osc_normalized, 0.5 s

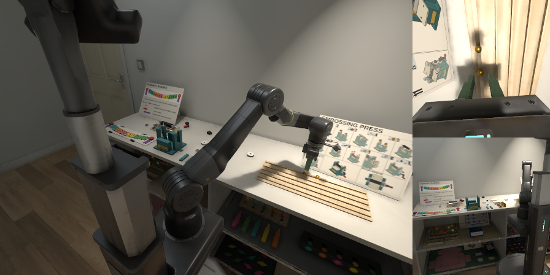R 623 -369 64, 0 0 -100, -100 -1 0, 30. Base. Camera -307 -324 654, 75 45 -49, 53 -85 1

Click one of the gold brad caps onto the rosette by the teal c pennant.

[0.012, 0.013, -0.187, 0.002, 0.000, 0.014, 0.45, 0.000, 0.000, 0.000]
